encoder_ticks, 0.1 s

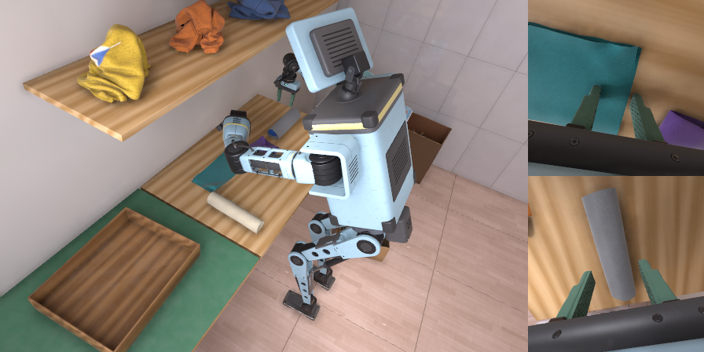R joints 89 56 -55 106 -103 104 134, 491 -327 163, 0 0 -100, 100 1 0, 59. L joints 95 7 -85 67 68 -86 60, 548 16 13, -1 3 -100, 0 -100 -3, 40. Torso joints 398. Base. Camera -139 1115 1149, 31 -65 -69, -85 -51 10
3057,2687,1417,3259,880,3227,3569,59,3132,2123,1083,2809,2824,1074,2735,40,398,0,0,2048

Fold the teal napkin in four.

3057,2686,1416,3257,880,3227,3568,59,3129,2122,1082,2803,2823,1078,2730,43,398,0,0,2048
